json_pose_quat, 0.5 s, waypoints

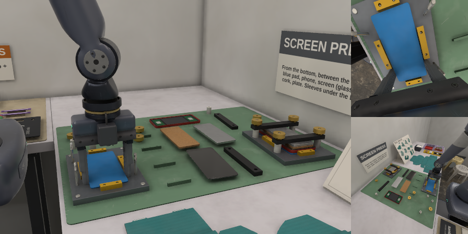R 323 -79 24, 0 0 -100, 100 -1 0, 71. Base. Camera 236 -635 320, 37 88 -31, 92 -38 1
{"arm": {"position": [0.323, -0.079, 0.024], "rotation": [0.000, 0.710, 0.705, 0.001], "gripper": 0.071}, "base": [0.000, 0.000, 0.000]}

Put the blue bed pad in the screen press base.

{"arm": {"position": [0.324, -0.079, 0.023], "gripper": 0.086}}
